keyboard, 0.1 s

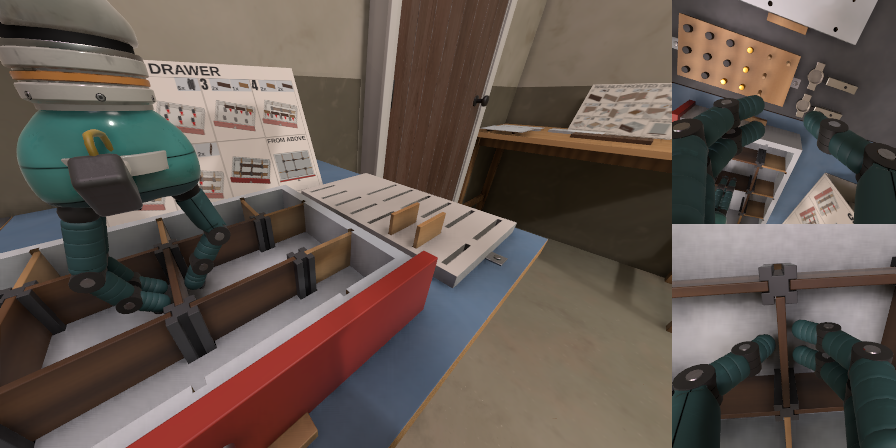R -153 154 156, -3 100 -3, -78 -4 -62, 13, tips 0 -16 146, 12 14 147, -12 14 147. L -460 -45 -29, 1 100 0, -81 0 58, 31, tips 0 25 145, 12 -23 147, -12 -23 147. Base. Head -30 30. Camera 189, 0 50 87, 100 0 0

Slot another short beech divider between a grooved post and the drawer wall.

R> d1 r8
